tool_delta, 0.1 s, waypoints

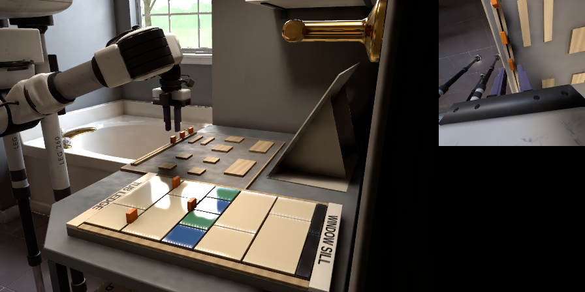R -148 271 1054, 0 100 0, 92 0 -40, 23. Base. Camera 339, 0 30 95, 100 0 0

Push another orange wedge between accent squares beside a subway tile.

R499499515499500499500 B500500500
